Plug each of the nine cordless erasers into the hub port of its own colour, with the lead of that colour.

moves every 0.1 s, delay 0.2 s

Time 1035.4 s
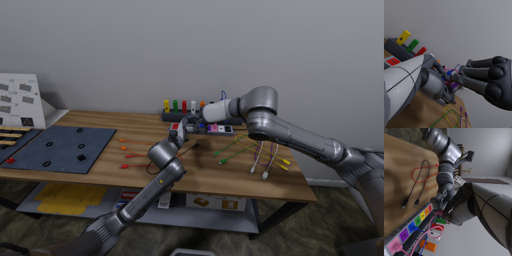C543 R513590361481564574403500476000t517541634i518559635m507548569r489546562e620587298 L514598363595508529529504404010t517468622i518430623m507453574r489456566e424644270 E504542

Lr500500503
Lm500500502
hold
hold
R505494499t501512496i502489496 L487498497t500503500i500498500
R511490500t501513496m500500499r499501499 L472496495
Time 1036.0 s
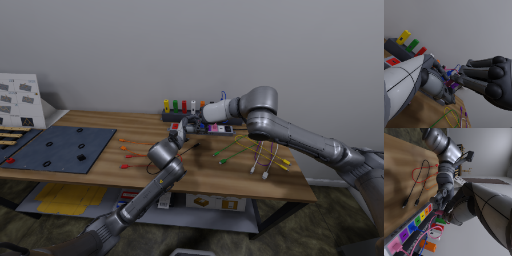C543 R513590361481564574403500476000t517541634i518559635m507548569r489546562e620587298 L514598363595508529529504404011t517469622i518430624m507453580r489457571e424644270 E504542

R521485503500502500500t501513496 L456494496e455490496
R529483506500503500500t501513496 L448493499e446485496
R539482514500505500500 L445491504e444479497
R544483521501506500500 L447491507
R546486528501507501500 L457492508
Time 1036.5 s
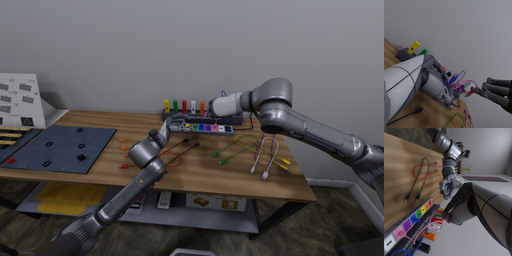C543 R525583364484564575402500480000t517542634i518559636m507549568r488547561e628579293 L493595362595508529529504404014t516471622i518428624m507453580r489457571e402638267 E504542

R544489532501508501500 L468494507
R540493538500508501500 L483496504
R535497542500509500500t501514495i502487495
R529502547501509500500t501514495
R523506549502509500500t502516494i503485494
